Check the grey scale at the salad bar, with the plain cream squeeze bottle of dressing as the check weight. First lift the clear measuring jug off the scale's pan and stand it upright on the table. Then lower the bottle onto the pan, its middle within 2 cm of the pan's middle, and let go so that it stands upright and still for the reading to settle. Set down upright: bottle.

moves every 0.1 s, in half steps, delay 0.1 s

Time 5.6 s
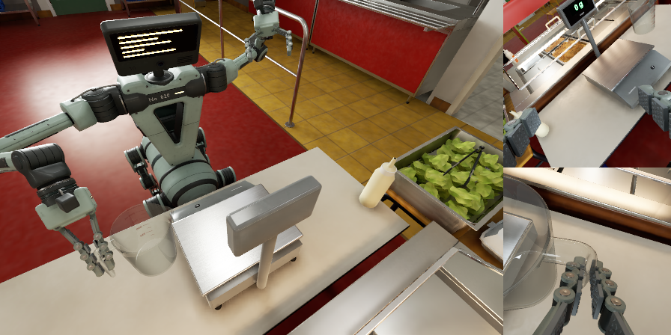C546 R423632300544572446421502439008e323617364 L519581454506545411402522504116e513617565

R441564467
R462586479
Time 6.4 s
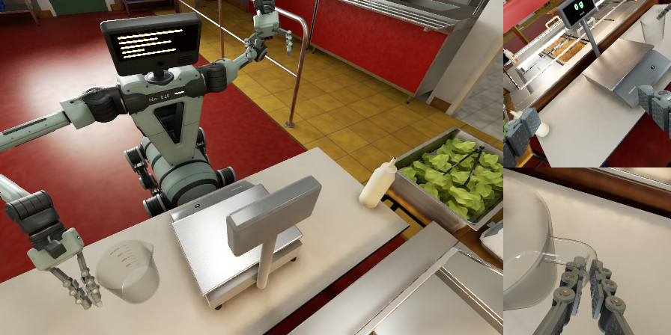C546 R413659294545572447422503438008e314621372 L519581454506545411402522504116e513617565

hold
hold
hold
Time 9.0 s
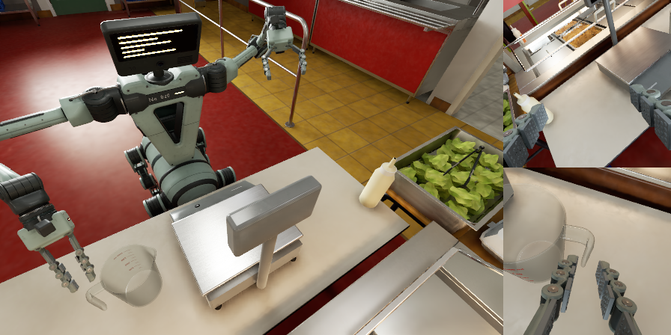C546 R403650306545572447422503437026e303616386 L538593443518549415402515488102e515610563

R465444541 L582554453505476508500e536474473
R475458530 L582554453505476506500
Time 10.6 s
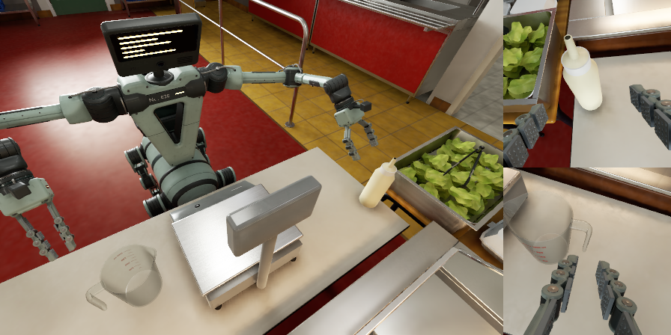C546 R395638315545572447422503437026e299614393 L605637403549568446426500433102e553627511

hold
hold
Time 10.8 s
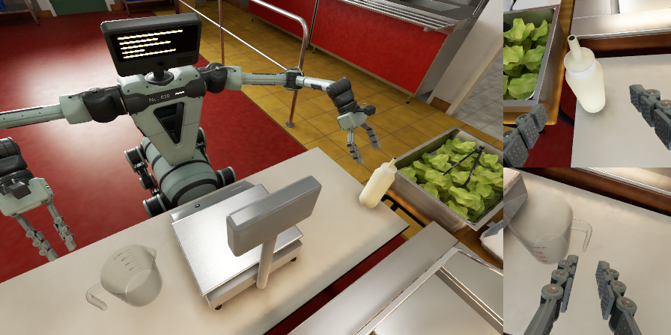C546 R395638315545572447422503437026e299614393 L606638402550568447427500432102e553627511

hold
L511512491
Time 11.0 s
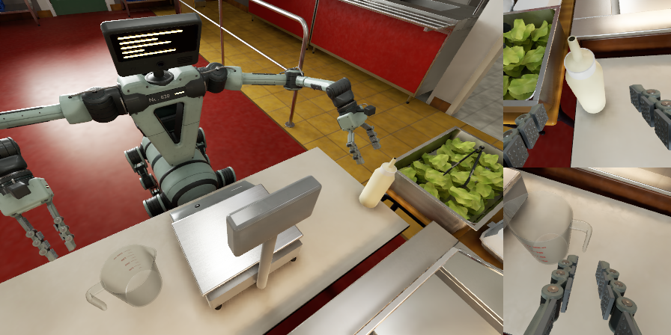C546 R395638315545572447422503437026e299614393 L606638402550568447427500432102e553627511

L520528480
L529544469
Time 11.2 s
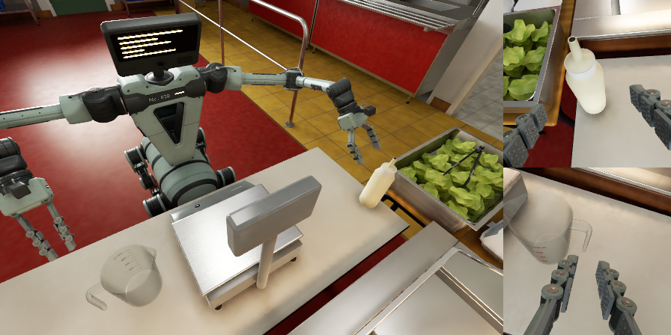C546 R395637315545572447422503437026e299614393 L607639401550568447427500432102e553628510

L535550465
L535552463
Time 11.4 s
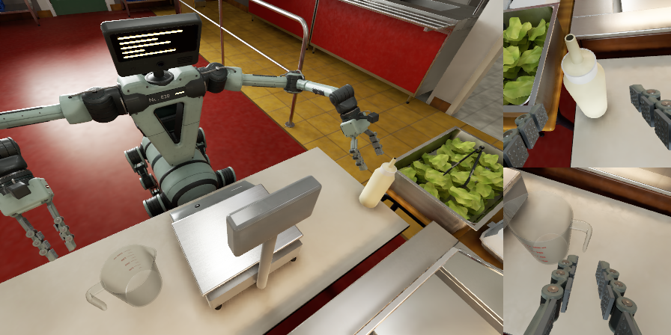C546 R395638315545572447422503437026e299614393 L611645397550568447427500432102e554631504

L533546465
L529538469
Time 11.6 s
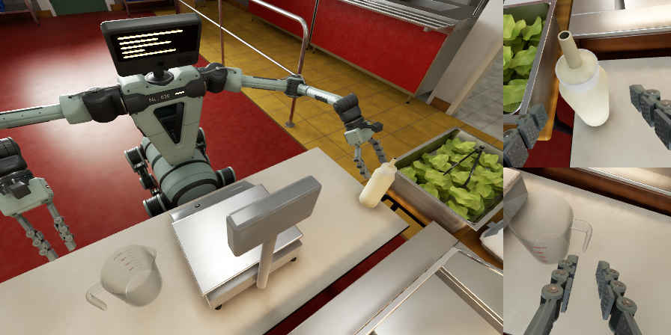C546 R395638315545572447422503437026e299614393 L614649394550569447427500432102e554633502

L524532474500500498460
L518524480500500498460
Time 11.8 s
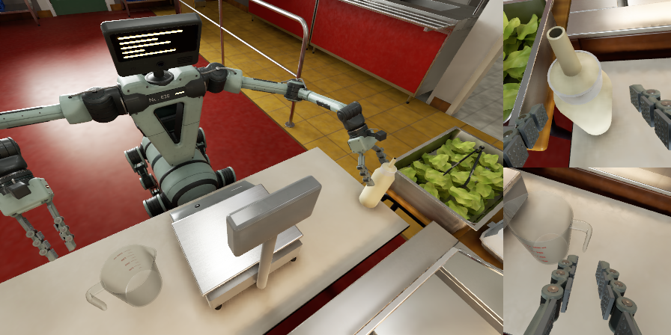C546 R395638315545572447422503437026e299614393 L617654390550569447427500432102e554635498

L513518487500498500460
L507508491
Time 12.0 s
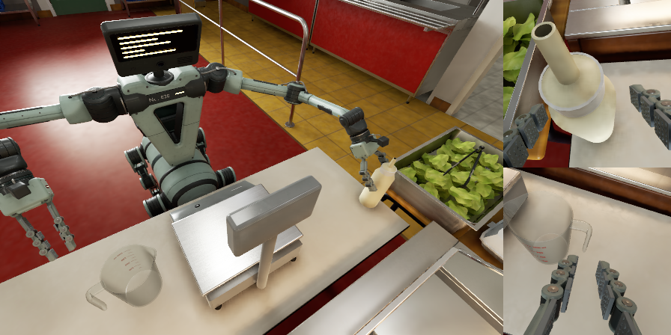C546 R395638315545572447422503437026e299614393 L620657388550568447427500432102e554636494

L504502498
L500500500498500500460
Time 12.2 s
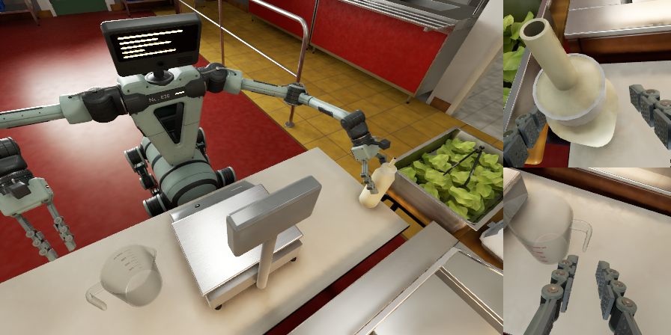C546 R395638315545572447422503437026e299614393 L620658387550568447427500431094e554637494

L500500500498500500465
hold
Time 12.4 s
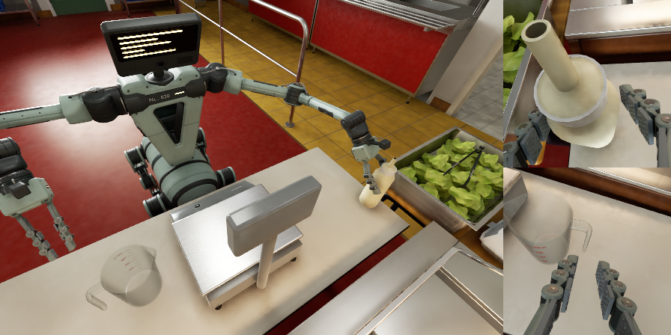C546 R395638315545572447422503437026e299614393 L620658387550568447427500431068e554637494

hold
hold
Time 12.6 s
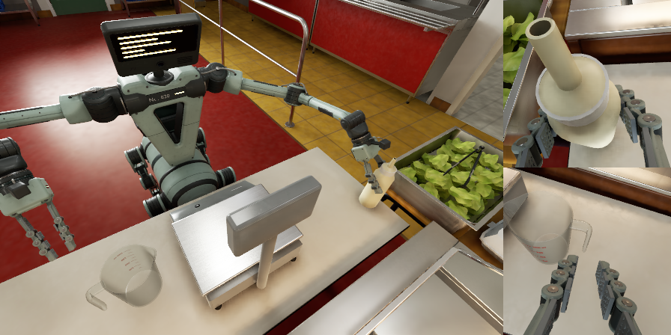C546 R395638315545572447422503437026e299614393 L620658387550568447427500431062e554637494

hold
L500476500
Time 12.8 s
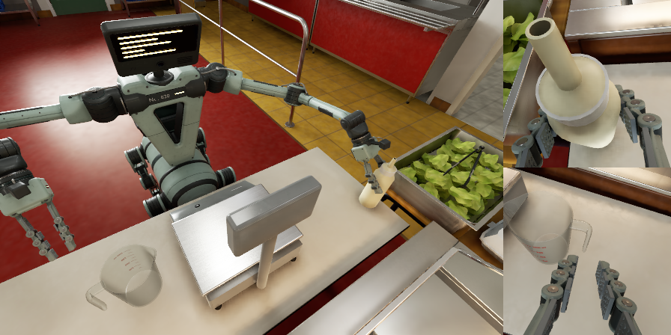C546 R395638315545572447422503437026e299614393 L620658387550568447427500431062e554637494

L498450500
L498418498
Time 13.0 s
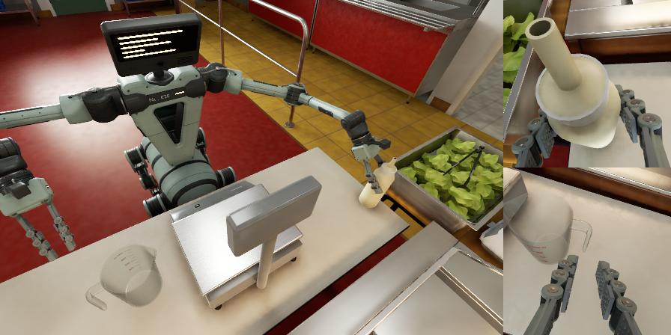C546 R395638315545572447422503437026e299614393 L621657387550568447427500431062e554636494

L496400498500502500500
L488392495
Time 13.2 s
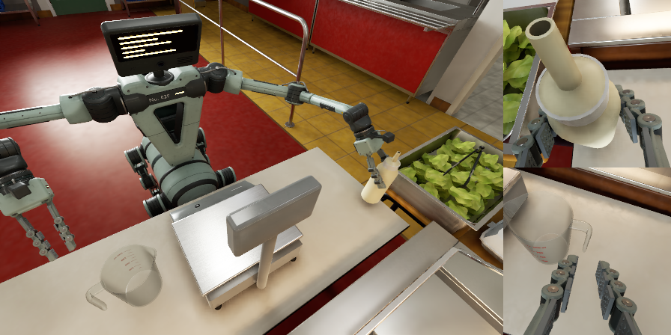C546 R395638315545572447422503437026e299614393 L620648387550568447427500431062e555634492

R500500500 L475396492500504498500
L452414482500508498500
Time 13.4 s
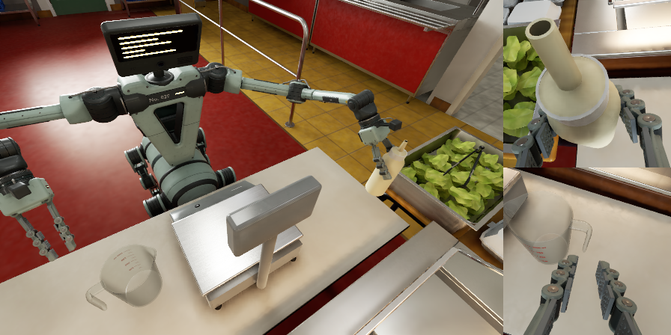C546 R395638315545572447422503437026e299614393 L619637386549569446427500432062e555630489

L431436472500512500500
L414462463500516500500
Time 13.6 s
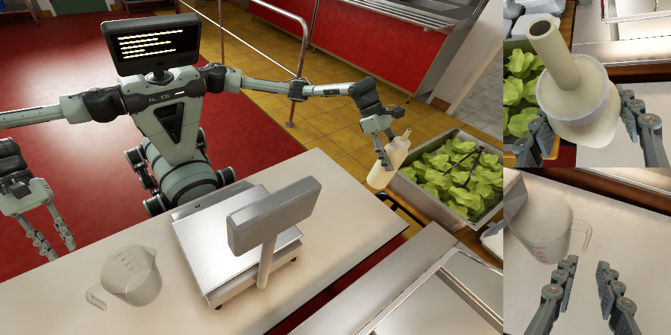C546 R395638315545572447422503437026e299614393 L612625384548568445424500435062e556626485

L404484460498518500500
L400500461498518500500
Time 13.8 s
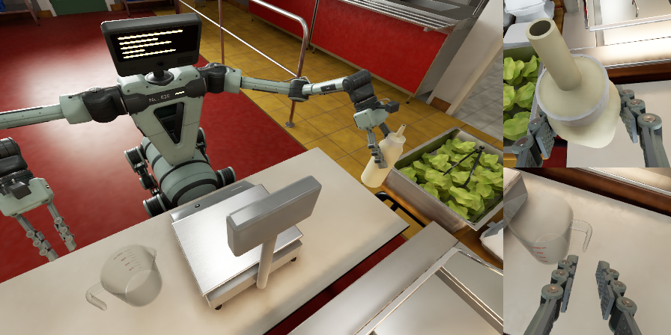C546 R395638315545572447422503437026e299614393 L605622381545568443421500439062e556626484

L400504461500520500500
L400504461500520500500
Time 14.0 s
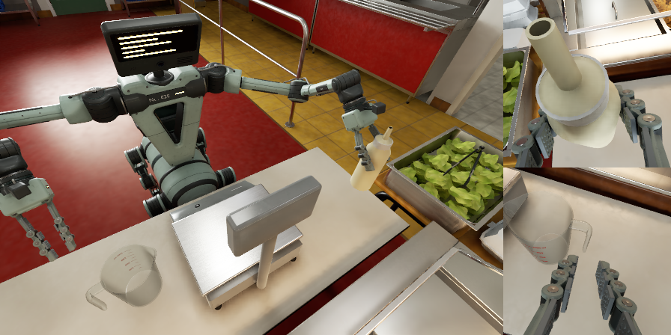C546 R395638315545572447422503437026e299614393 L594622377541568439417500444062e555627484

L398504461500520502500
L398504461500520502500
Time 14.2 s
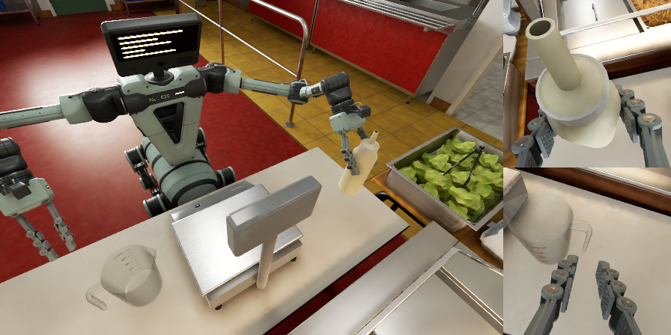C546 R395638315545572447422503437026e299614393 L583622372537568436413500450062e555628482

L400502461500518500500
L400502461500518500500
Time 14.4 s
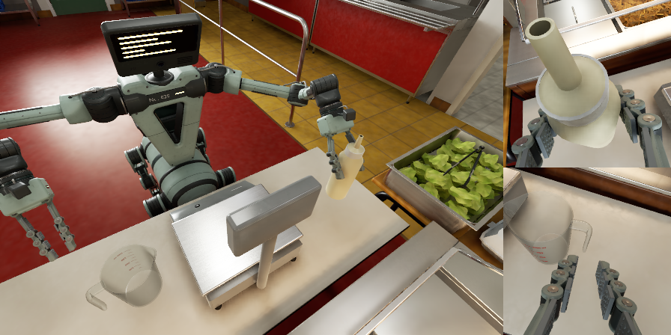C546 R395638315545572447422503437026e299614393 L572623368532568434410500457062e555629479

L402502460500520500500
L402502462500520500500
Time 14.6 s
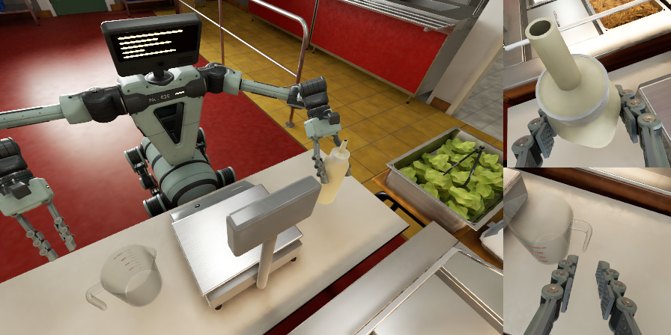C546 R395638315545572447422503437026e299614393 L558623363526568432407500465062e554630473

L400500463500520500500
L400500461500518500500
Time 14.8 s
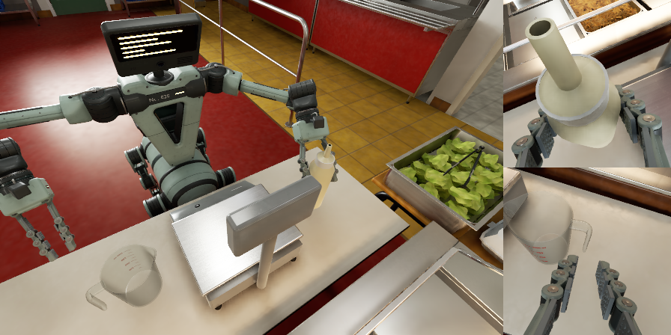C546 R395638315545572447422503437026e299614393 L550624360522568430405500470062e553630471

L400502461500518502500
L400502463500520502500
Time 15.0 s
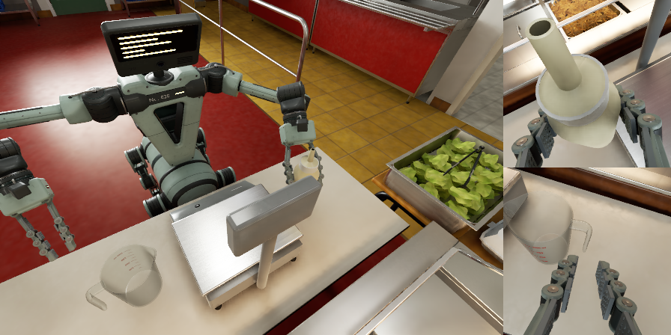C546 R395638315545572447422503437026e299614393 L536624354516568429402501478062e551631462

L400502463500520500500
L400502463498518500500
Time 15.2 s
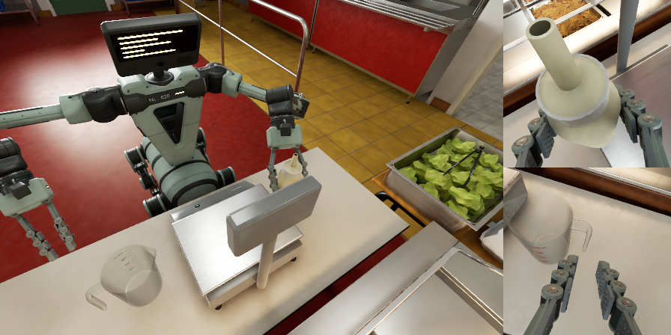C546 R395638315545572447422503437026e299614393 L525624350510568428401500486062e548631456

L400502463498518500500
L406500464500518500500
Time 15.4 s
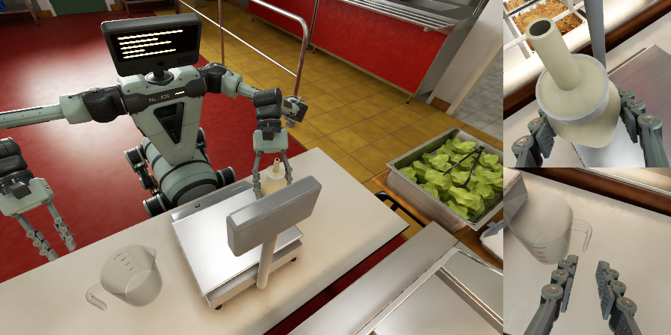C546 R395638315545572447422503437026e299614393 L517625347507568427400500491062e547631453

L417500469500516500500
L438502477500512500500
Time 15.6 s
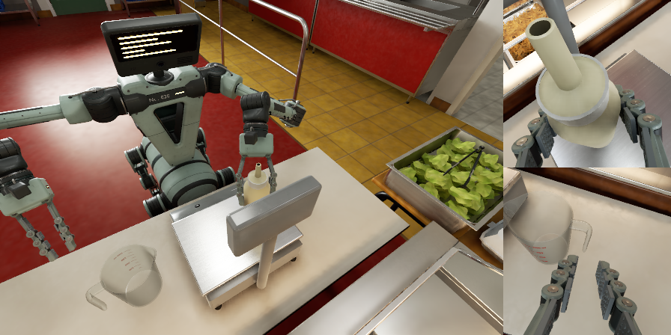C546 R395638315545572447422503437026e299614393 L506625343502568427400500497062e544631447

L461500485500508500500
L481498494
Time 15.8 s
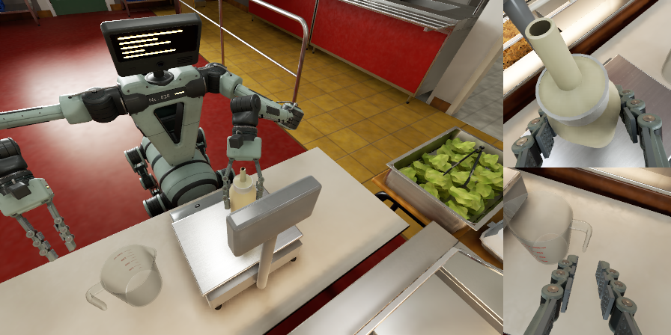C546 R395638315545572447422503437026e299614393 L498626339498568427400501503062e541630441

hold
hold
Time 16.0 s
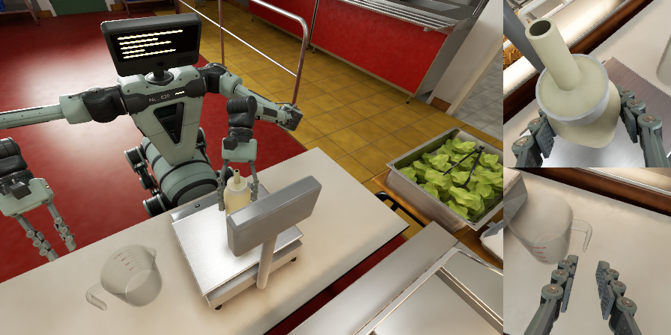C546 R395638315545572447422503437026e299614393 L496625339498568427400500504062e540630441

hold
hold
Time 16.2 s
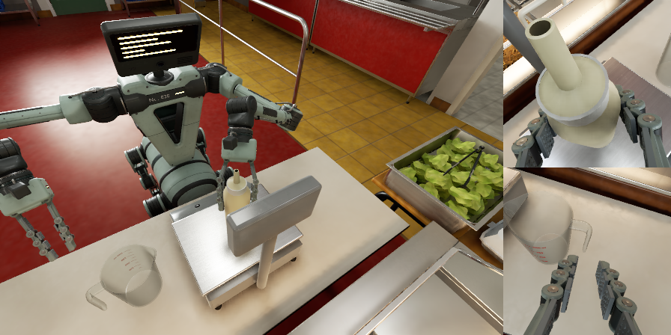C546 R395638315545572447422503437026e299614393 L496625339497568427400500504062e540630441

L498510500
L498520500
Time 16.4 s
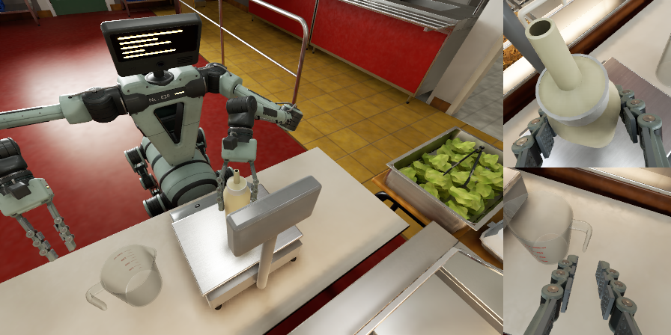C546 R395638315545572447422503437026e299614393 L496626339497568427400500504062e540631441

L500522502
L502518502
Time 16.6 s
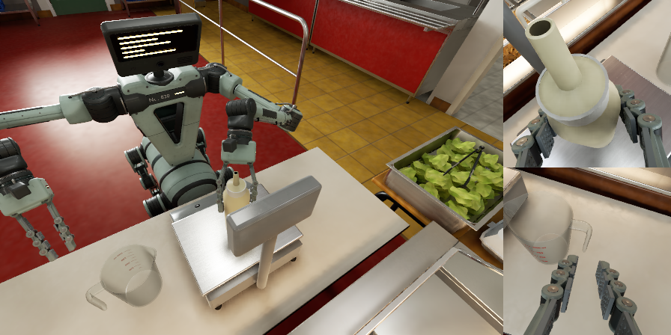C546 R395638315545572447422503437026e299614393 L496628339498568427400500504062e541632441

L500516500
L500514500500500500540
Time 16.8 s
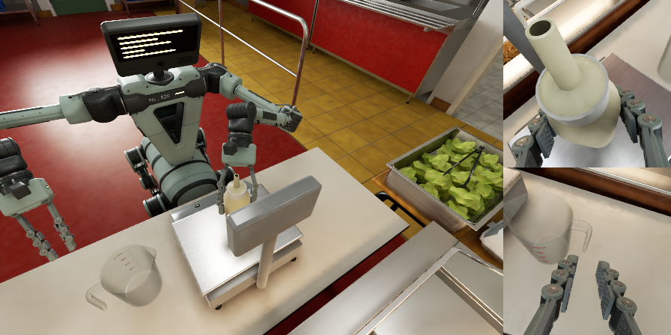C546 R395638315545572447422503437026e299614393 L496630339497568427400500504062e541633442

hold
hold
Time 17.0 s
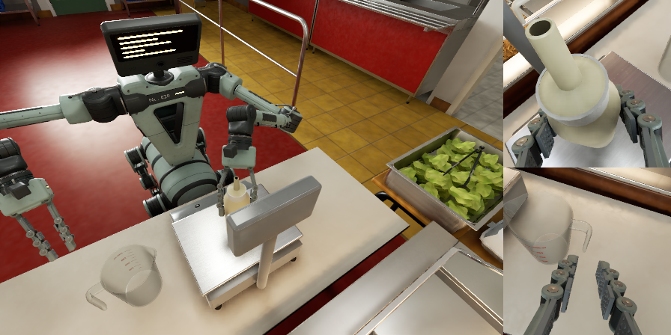C546 R395638315545572447422503437026e299614393 L496632339497568427400500504062e541634443

hold
L500502500
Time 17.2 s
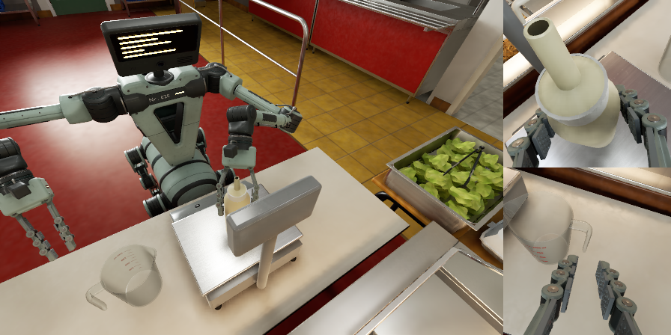C546 R395638315545572447422503437026e299614393 L496632339497568427400500504073e541634443

hold
hold
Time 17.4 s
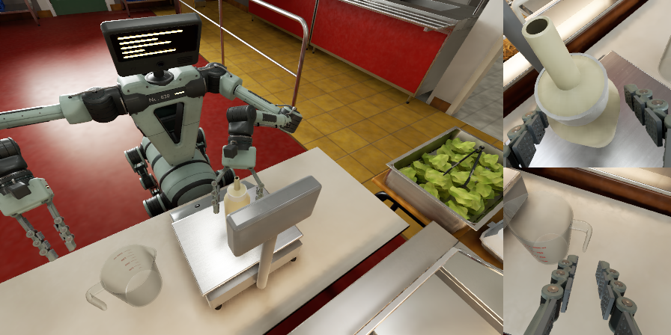C546 R395638315545572447422503437026e299614393 L496632339497568427400500504102e541634443

hold
hold
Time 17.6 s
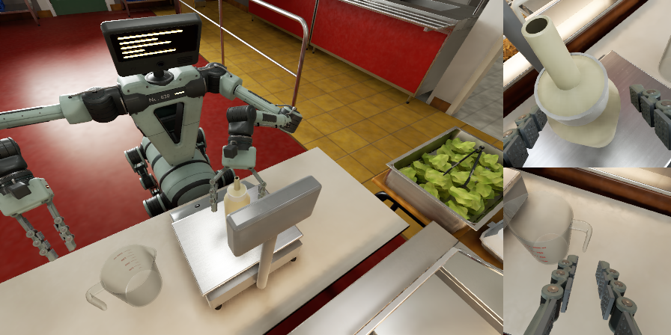C546 R395638315545572447422503437026e299614393 L496632339498568427400500504102e541634443

hold
L499486514
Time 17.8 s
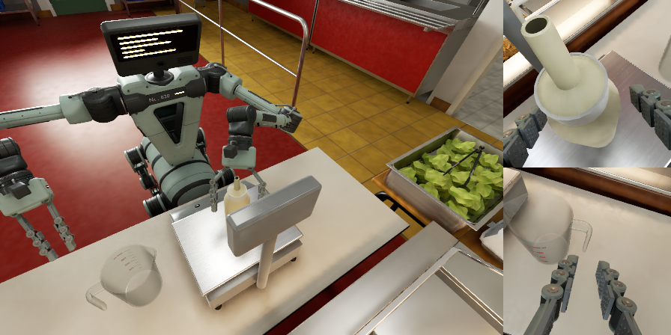C546 R395638315545572447422503437026e299614393 L496632339498568427400500504102e541634443

L501470532
L503452552
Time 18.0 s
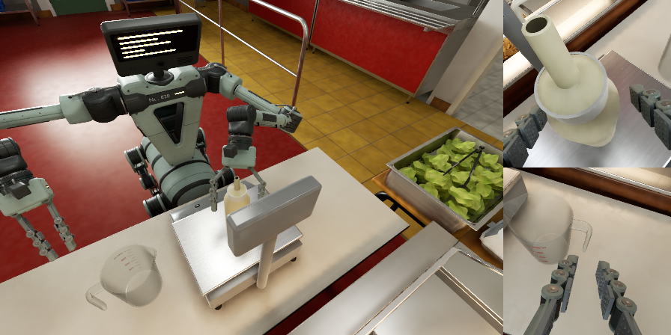C546 R395638315545572447422503437026e299614393 L496630341497568427400500504102e542633444

L501440562
L502434568
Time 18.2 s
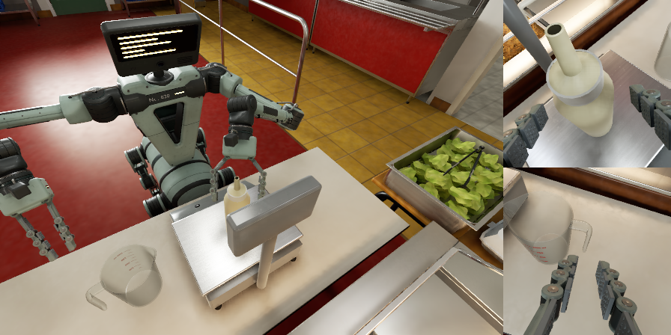C546 R395638315545572447422503437026e299614393 L496626346498568427400500504102e543631445

L502434570
L504438566
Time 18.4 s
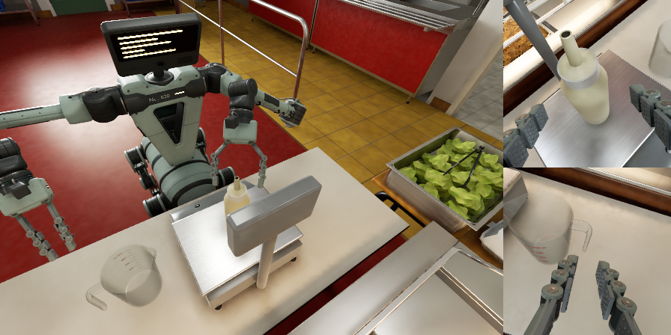C546 R395638315545572447422503437026e299614393 L497617355498568426400500504102e546626449

L503446558
L502460542
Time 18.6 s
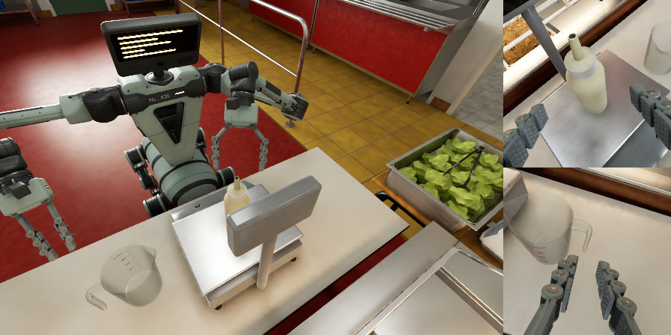C546 R395638315545572447422503437026e299614393 L497610362498568426400500504102e547623452

L500474526
L501488512
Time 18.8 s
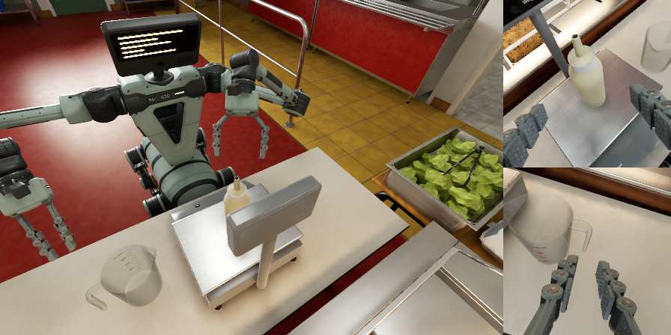C546 R395638315545572447422503437026e299614393 L497607366498568426400500504102e548622452

hold
L500500500
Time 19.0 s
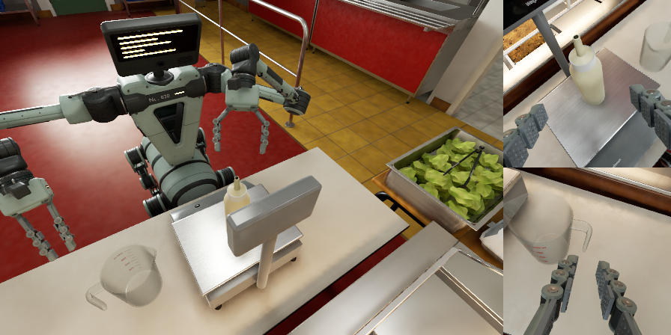C546 R395638315545572447422503437026e299614393 L497606367498568427400500504102e548621453

hold
hold
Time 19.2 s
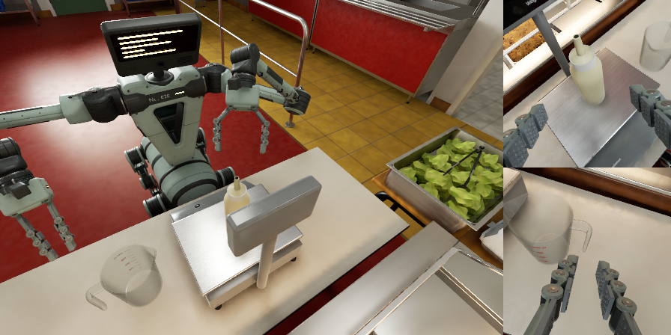C546 R395638315545572447422503437026e299614393 L497606367498568427400500504102e548621453

hold
hold
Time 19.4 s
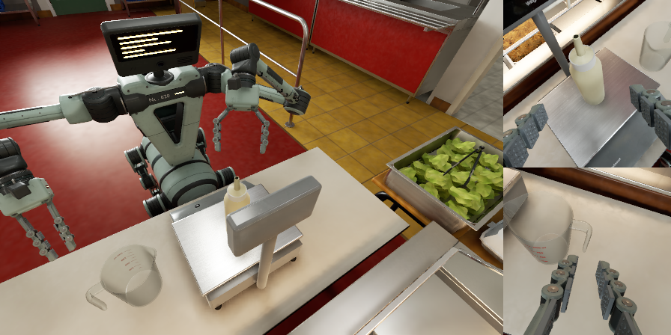C546 R395638315545572447422503437026e299614393 L497606367498568427400500504102e548621453

hold
hold
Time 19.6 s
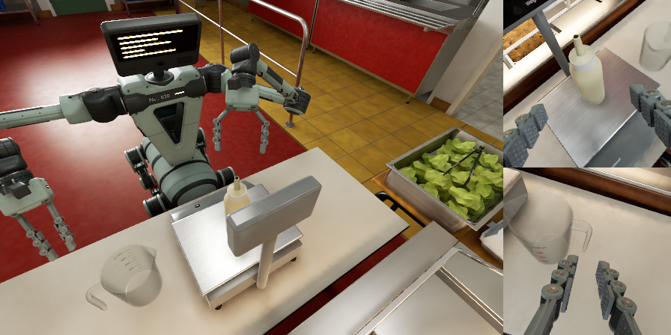C546 R395638315545572447422503437026e299614393 L497606367498568427400500504102e548621453

hold
hold
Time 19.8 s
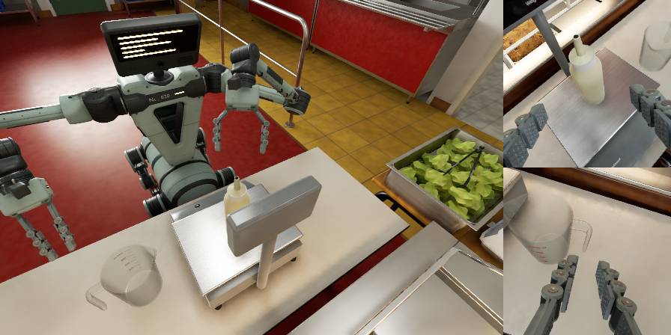C546 R395638315545572447422503437026e299614393 L497606367498568427400500504102e548621453

done
